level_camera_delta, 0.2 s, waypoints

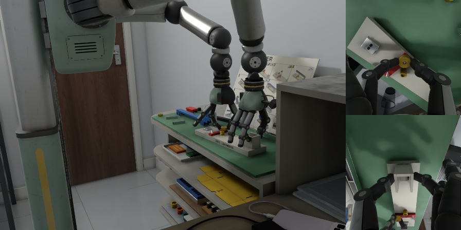R 234 353 1041, 0 100 0, -84 0 -54, 30, tips 0 -24 144, 23 78 145, 0 24 146, -23 78 145. L 162 369 1217, 1 100 1, 94 -1 -33, 18, tips 0 21 144, 23 -100 131, 0 -14 145, -23 -101 131. Base. Camera 1203, -2 25 97, 100 6 0

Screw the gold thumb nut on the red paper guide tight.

R500499500500500500485t500512496i500500500m500480493r500500500 L501500500500514500484t500472486i500505504m500539475r500506504 B499499500
